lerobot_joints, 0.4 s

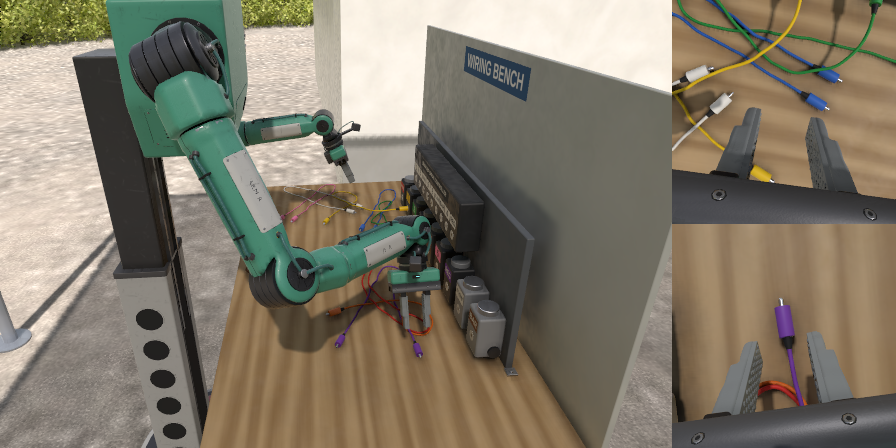R joints 23 20 -49 84 10 -102 128, 514 -217 66, 2 -43 -90, -100 -5 0, 36. L joints -21 34 12 117 34 -73 6, 430 451 175, 42 0 -91, 0 -100 0, 36. Torso joints 904. Base. Camera 280 -1105 755, 6 90 -44, 100 -7 -2
{"right_j1.pos": 23.0, "right_j2.pos": 19.7, "right_j3.pos": -49.4, "right_j4.pos": 84.2, "right_j5.pos": 10.3, "right_j6.pos": -102.3, "right_j7.pos": 128.5, "right_grip.pos": 33, "left_j1.pos": -20.6, "left_j2.pos": 34.2, "left_j3.pos": 11.7, "left_j4.pos": 117.0, "left_j5.pos": 33.7, "left_j6.pos": -73.3, "left_j7.pos": 6.3, "left_grip.pos": 33, "t1.pos": 903.9, "forward.pos": 0.0, "left.pos": 0.0, "turn_left.pos": 0.0}

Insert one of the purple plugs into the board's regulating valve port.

{"right_j1.pos": 22.3, "right_j2.pos": 21.1, "right_j3.pos": -49.1, "right_j4.pos": 82.0, "right_j5.pos": 12.4, "right_j6.pos": -97.1, "right_j7.pos": 128.0, "right_grip.pos": 33, "left_j1.pos": -20.6, "left_j2.pos": 34.2, "left_j3.pos": 11.7, "left_j4.pos": 117.0, "left_j5.pos": 33.7, "left_j6.pos": -73.3, "left_j7.pos": 6.3, "left_grip.pos": 33, "t1.pos": 904.1, "forward.pos": 0.1, "left.pos": -0.1, "turn_left.pos": 0.0}
